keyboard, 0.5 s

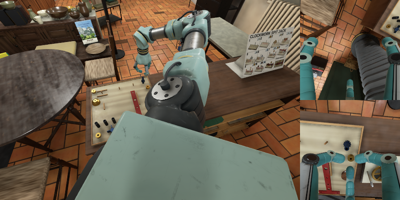R -37 543 634, 0 100 0, 99 0 -15, 24, tips 0 -21 132, 17 10 132, -17 10 132. L -457 278 20, 0 100 0, 32 0 95, 142, tips 0 82 147, 71 -41 147, -71 -41 147. Base. Head -71 53. Camera 653, 0 80 60, 100 0 0

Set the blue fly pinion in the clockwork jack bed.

R> a5 f16 w1
